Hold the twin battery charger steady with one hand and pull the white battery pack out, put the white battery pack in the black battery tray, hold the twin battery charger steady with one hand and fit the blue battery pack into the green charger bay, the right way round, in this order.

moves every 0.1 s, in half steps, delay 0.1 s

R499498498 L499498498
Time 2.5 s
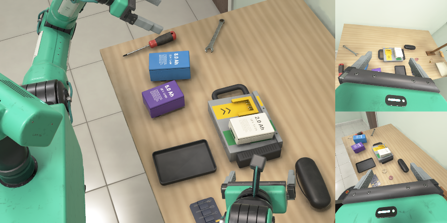C551 R529738394524556579597480485110e504773286 L476724505580560499505492400110e393764547

R501508506500498500500 L506510493499500504500
R501522521499494498487 L520526486499498512500
R506540538499490498500 L536546478499496520500
R511552552499488496488 L549562472498496526495
R513562558497486495500 L557574468497496530500
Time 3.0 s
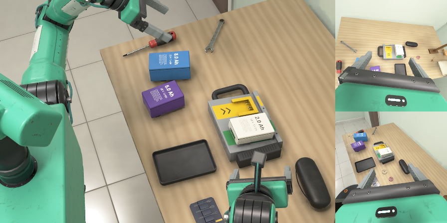C551 R530744400520557580597479491087e504776289 L482732502573568499507491401108e393758549

R512564562497486495487 L557576466497496530500
R510566564497486495500 L558578464499496531500
R510566564497486495487 L558576464499496533496
R512566562497484495500 L558576462497496532500e565344478
R514568563497484495488 L558576462497496532500
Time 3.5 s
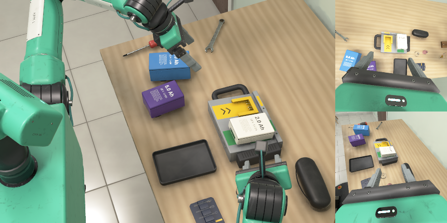C551 R534762418511559580597475505059e505784300 L498753494550587501514493401101e396725549

R512568564497486495500 L558576462497496532500
R512566564497486495487 L558574464497496530495
R512564564497484495500 L558574464497496530500
R512566564497484495487 L558574462497496530500e634464445
R512566564497486495500 L558572462495494532500
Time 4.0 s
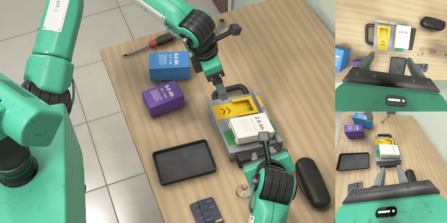C551 R538781436502561579594471520024e505789314 L514774485522598500520495402096e425696538

R512566564497486495489 L558572462495494532496
R511562560497486495500 L556570464497496530500
R510560556497486495490 L554566463498496528500
R508548545499490496500 L544554469497496524500
R504534534499494498500 L532540477498498518500
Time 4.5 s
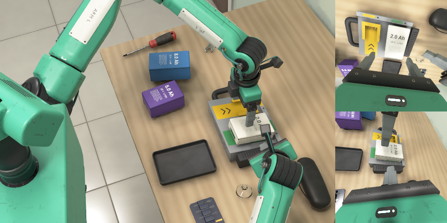C551 R541799453494564577589468533000e505791329 L529793476493600497526499403092e458696522

R502516519499496498500 L516520485
L504506493500500502497
R499498498 L499498498500500500497
hold
hold
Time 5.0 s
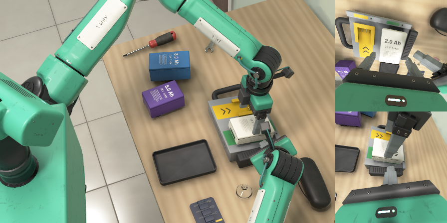C551 R542802457493564576588468536000e505791335 L532797474486599496526500404089e467700517

hold
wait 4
R497496495 L497496497
L497494497e503510503
R497496497e497506505 Le503508503
hold
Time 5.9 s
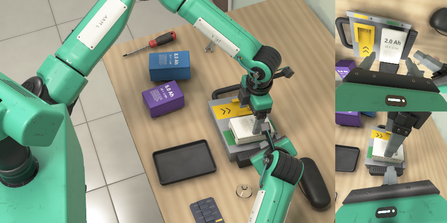C551 R542802456493564576588468535000e505791334 L532797474487599496526500404089e466701517

hold
R499516506 L495508497
R496534516 L491518496
R496540519 L489526495
R496534516 L490528498500498500500
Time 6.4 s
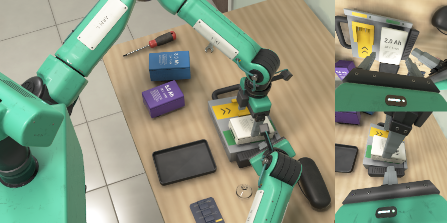C551 R542807459493564576588468536000e503793336 L531800474486599496526500404089e467702517

R498526508 L492528498
R500514500 L493524496
R499510498 L493524496
R499516498 L495524497
R502534499 L497520497
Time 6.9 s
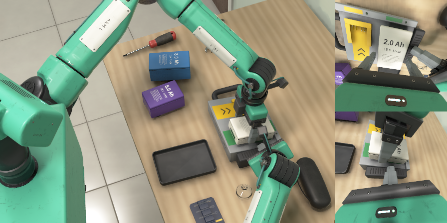C551 R542811461493564577588467535000e502795338 L529807473486599496527500404089e468704517

R504550499 L499516498
R504554499 L500512500
hold
hold
R504554499490500500500 L504500501500500502473
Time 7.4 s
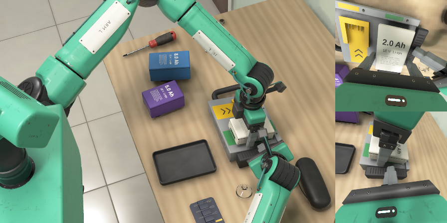C551 R542811460492561579588466535000e501796338 L528810473487599496527500404089e470706516

hold
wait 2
R504554501 L502500499
L500506498
L497510497
L487510495e494506509
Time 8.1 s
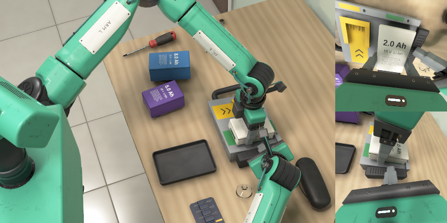C551 R542811461492561579587466535000e501796338 L528810473486599497527501404075e470706516

L478510491
L468508488
R506554499 L460506487
L468508488
hold
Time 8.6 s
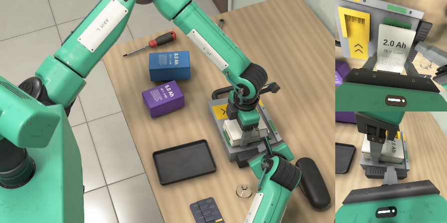C551 R542811461492561579587466535000e501796338 L523810472487599497528501404075e468705518

L499512498
R504554501
L495510497
L477504493
L454496487
L438482486
R504554499 L429468488498502501500e453472526
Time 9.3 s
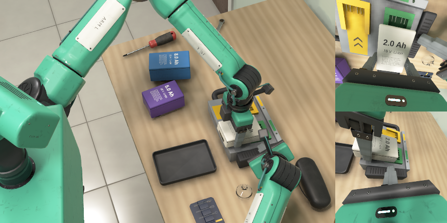C551 R542811461492561579587467535000e501796338 L518809470487599497528501404075e465703519

L422464482501502496500e449468525
L418470471502502490500e456468514
L418492463503502488500e470470503
L421514461503500488500e487478495
L428534467502500490500e505490489
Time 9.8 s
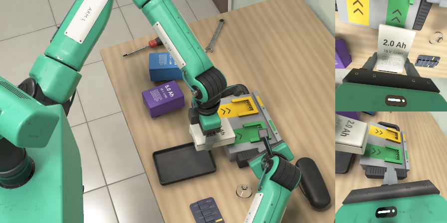C551 R542811461492561579587466535000e501796338 L497803463492600498526500403075e454695524

L436542473502502492500e517502490
L449536480501502494500e514520503
L464526488501500496500e507534514
L482514496e501526513
hold
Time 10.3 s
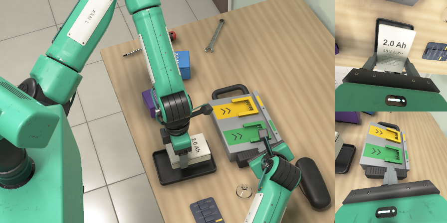C551 R542811461492561579587466535000e501796338 L481812457500600500525500403075e457698523

hold
hold
L502498500500500498500
L498508501500502498500
L491524502499504496500
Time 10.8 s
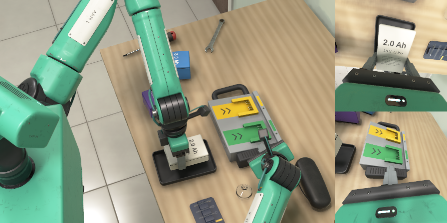C551 R542811461492561579587466535000e501796338 L480812456500600500526500403075e457699524

L489534502
L493534503
L500528502
L502518500
L502508500
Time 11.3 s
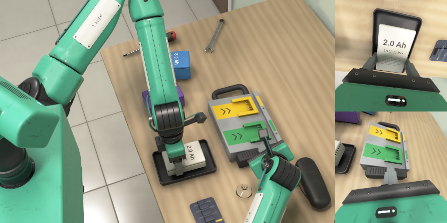C551 R542811461492561579587466535000e501796338 L478820457502600500524500403075e460704524

hold
hold
L502502500
L502502500498500500513
hold
hold
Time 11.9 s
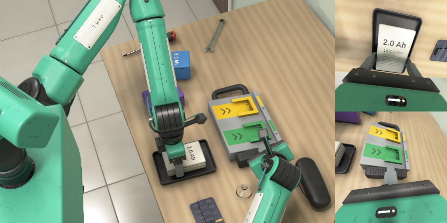C551 R542811461492561579587466535000e501796338 L478820456502600500524500403083e461704523

hold
L504496501
L508478502
L511458505
L514434511
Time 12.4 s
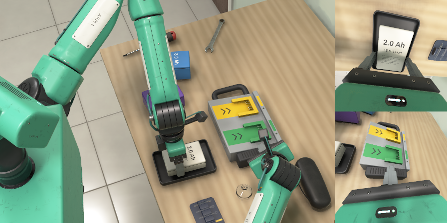C551 R542811461492561579587466535000e501796338 L479818456502600500524499403088e460703524

L515422524500502500504
L508434553502504500500
L502458582502504500504
L496478598500506500500
L492488605500508502500e380550567
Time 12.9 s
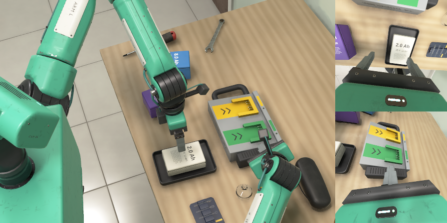C551 R542811461492561579587466535000e501796338 L481802467502600500522500402095e440696533

L490492606501506502500e382564559
L492492605502506500504e387572546
L492494605502506500500e386586539
L491496603503506503500e393610535
L492500586503506503500e418630524
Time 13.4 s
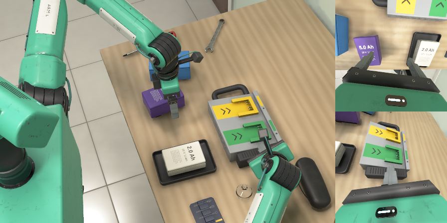C551 R542811461492561579587466535000e501796338 L478799496502600499514499401099e407714547

L495502567
L498502555502504500500e457664498
L496504561501504502503e468646487
L491506582503504503500e466614480
L490506596503506503500e463574481
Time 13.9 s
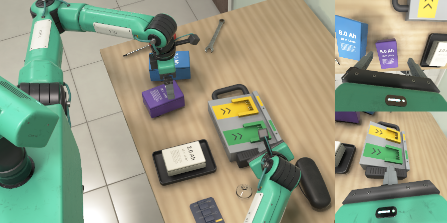C551 R542811461492561579587466535000e501796338 L476798514502600499509498400102e391755549

L488510604501506502500e466534486
L490510604501506502500e469516491
L491512601503506503500e477514493
L493512591504506501503e484498496
L496508569504504501500e487484501
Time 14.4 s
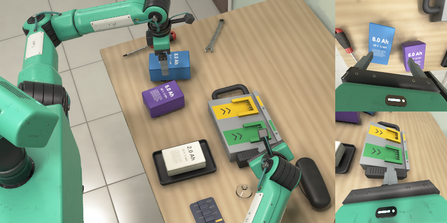C551 R542811461492561579587466535000e501796338 L473800537501600499503499400102e383767545

L498506545e493484503
L501504523
hold
hold
hold
hold
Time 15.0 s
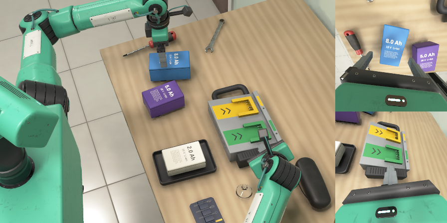C551 R542811461492561579587466535000e501796338 L472801548501600500502500400105e381765545

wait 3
L506502499
L510504500
hold
L506504501
hold
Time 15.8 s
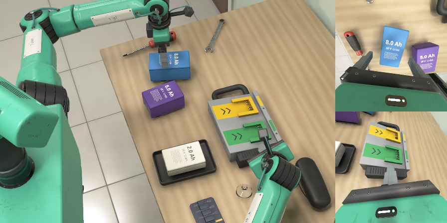C551 R542811461492561579587466535000e501796338 L472802548501600500502500400105e382764546

hold
L495518497500502502500
L489534495
L489548495
L495552497500500502500
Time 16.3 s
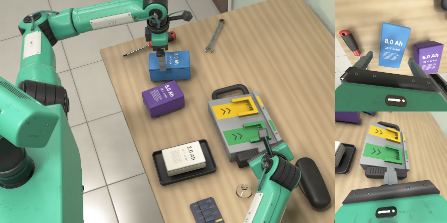C551 R542811461492561579587466535000e501796338 L470806547500600500501500400105e380766545

L500552498
L504548501
L504544501
L502536499
L502520499
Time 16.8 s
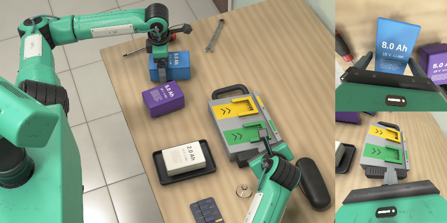C551 R542811461492561579587466535000e501796338 L470819547500600500501500400105e378769543

hold
hold
L504500501500500500460
L504502501500500500460
L504502501500500500465
hold
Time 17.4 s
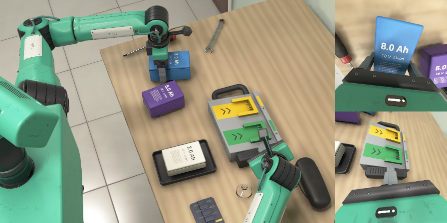C551 R542811461492561579587466535000e501796338 L470820547500600500501500400076e378769543

L502498499
L502478499
L504450499
L507416497
L510396492
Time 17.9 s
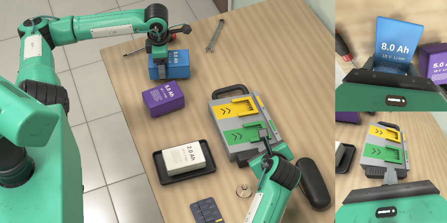C551 R542811461492561579587466535000e501796338 L470816547499600500501500400075e378769543

L521404470500498500500
L534424442500494502500
L545456420499492504500
L552480407499492504500
L553492403499492504500
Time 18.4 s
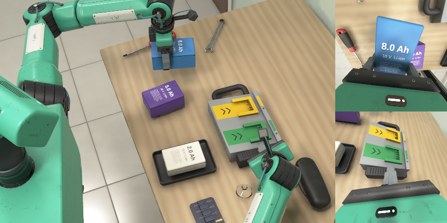C551 R542811461492561579587466535000e501796338 L474797539498600500504500400075e387756548

L551492403500492502500e581346504
L551492403500490502500e591362490
L552494401498490501500
L552494401497492503500
L552494401497492503500
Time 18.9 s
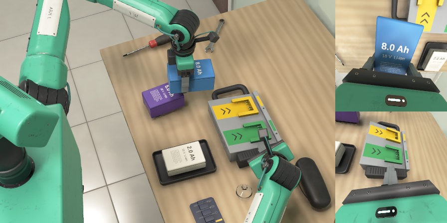C551 R542811461492561579587466535000e501796338 L487797511492600499513500401075e411718548

L552494399500490502500
L552496401500490502500e601454452
L548500406498492501500
L546504414498492501500
L543510422498492501500
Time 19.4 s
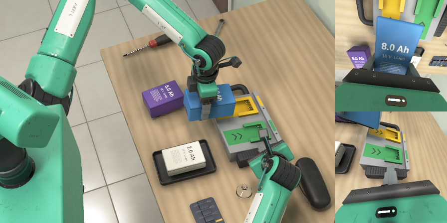C551 R542811461492561579587467535000e501796338 L500797485488599497520500402075e440702536

L539514429498494501500
L531514444500494500500
L524508460500496500500
L515502479
L508498494e504506499
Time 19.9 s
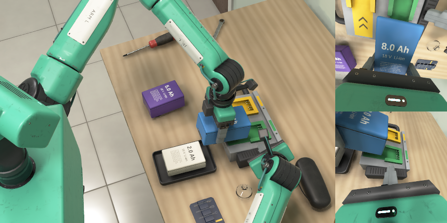C551 R542811461491561579587467535000e501796338 L508801468485599496526500403075e458699524

hold
hold
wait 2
L501496502500498498500
hold
L501494502500500498500
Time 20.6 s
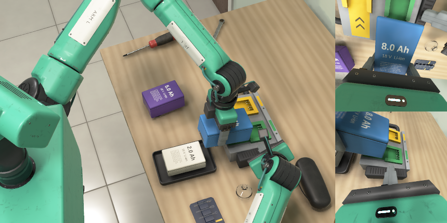C551 R542811461491561579587466535000e501796338 L508802468485599496526500404075e458700524

hold
hold
hold
R499554498 L504504501
R495554497 L508512502500500498500
R493554496 L508514502
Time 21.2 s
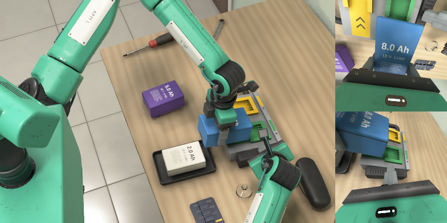C551 R542811461492561579587466535000e501796338 L508802468486599496526500404075e458700524

L506510501501500496500
L508508502
L514508503
L519506504
L521504505
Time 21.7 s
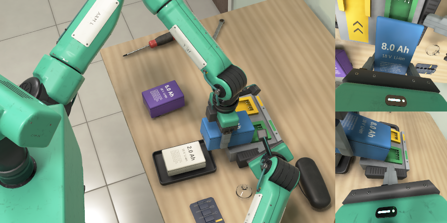C551 R542811460493561579587465535000e501796337 L511806469487599496526500403075e460702523

L523504507
L527504508
L535508510
L541512509
L539514511
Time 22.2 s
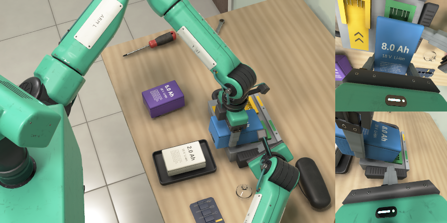C551 R542811460493560579587465534000e501797337 L518808470487599497526500404075e464703521

L535516510
L527514508
L523514505e513522499
L521514505e513522499
L523514507e513516495
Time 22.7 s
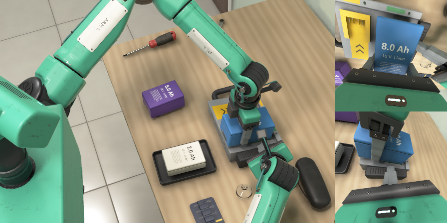C551 R542811460494560579587464534000e501796338 L525809472487599497526500404075e468706519

R492554498 L521514507e512512494
Le507510497
hold
hold
R496554499 L504508501
R498554500 L496504499
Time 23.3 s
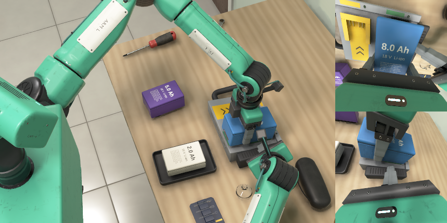C551 R542811460494561579587464534000e501796338 L526809473487599497526500403075e468707519

hold
R499554498 L497504497
L497504497
R500554498
hold
L500500498
L502504499498500500513
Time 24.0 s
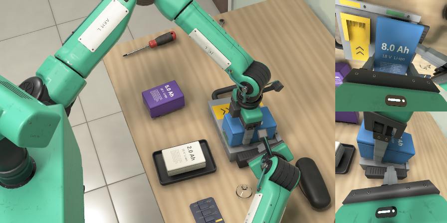C551 R542811460493561579588466534000e501796338 L526809473487599497526500403075e468707519

L502502499
hold
R499554498
R499550498 L501498502
R499534498 L503480503
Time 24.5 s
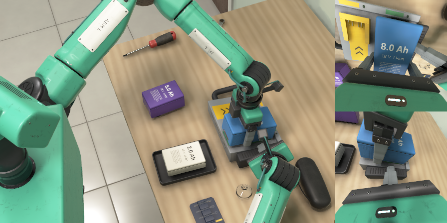C551 R542811460493561579587466534000e501796338 L526809473487599496526499403088e468707519

R499510498 L505454503
R500476492 L508424502
R500438484e517472496 L508404500
R500406473e521466488 L506396499
R497406467 L504402499
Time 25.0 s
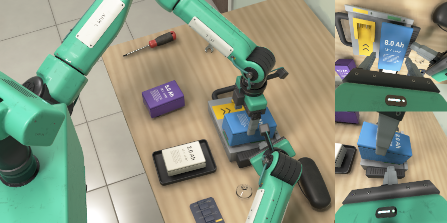C551 R542805459492564576588468536000e503793337 L529795474487599496526499403088e463700519

R500414463 L504424501
R503426462 L504448499e499490496
R503444468 L502476499
R501460478
R499482487 L498500500
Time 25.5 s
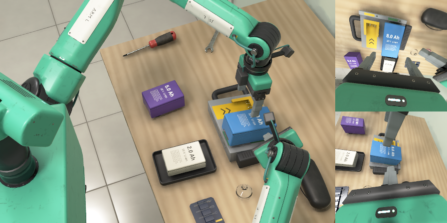C551 R543784451493564576587467536000e509784331 L530777474487599496526499403088e459694519

hold
hold
hold
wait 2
L495498495
hold
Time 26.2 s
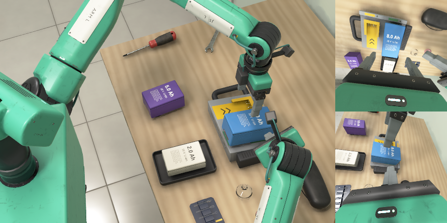C551 R543782449493565576587468536000e509783330 L530777474487599496526499403088e459694519

L497496495
hold
hold
L497500497
hold
hold
